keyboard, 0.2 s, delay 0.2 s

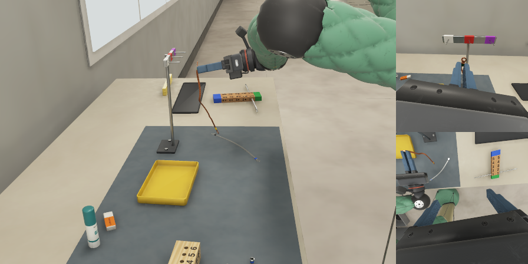R 137 119 1387, 0 100 0, -4 0 100, 110. L -3 322 1180, -98 18 9, 13 21 97, 6. Camera 590, -2 41 91, 100 4 0

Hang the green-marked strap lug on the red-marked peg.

R> d1 L> a7 r5 w4 i2 j1 x6
